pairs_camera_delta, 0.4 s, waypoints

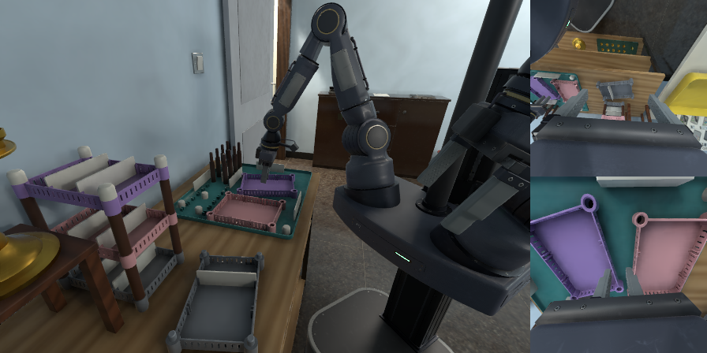R -1 5 942, -15 88 45, -20 42 -89, 26. L 236 27 336, -40 77 51, -29 42 -86, 110. Base. Camera 1273, 0 -90 -43

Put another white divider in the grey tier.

R: position x=+26 y=-63 z=+140 rotation rx=+0.5 ry=+2.6 rz=+1.2 | L: position x=+0 y=+0 z=+0 rotation rx=-0.1 ry=+0.0 rz=+0.0 | base forward=+0 left=+0 turn_left=+0.0
